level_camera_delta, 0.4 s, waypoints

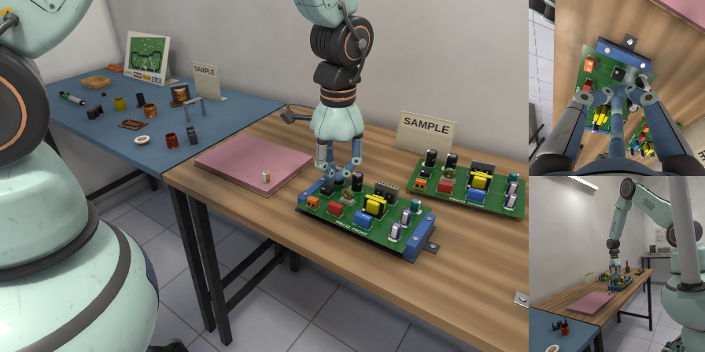R 111 386 579, 0 100 0, 74 0 67, 0, tips 0 -6 147, 5 4 147, -7 4 146. Base. Camera 467, -4 55 83, 100 6 0

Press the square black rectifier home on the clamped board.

R492518508500485500500t500503498i495497497m504498498 B500500500
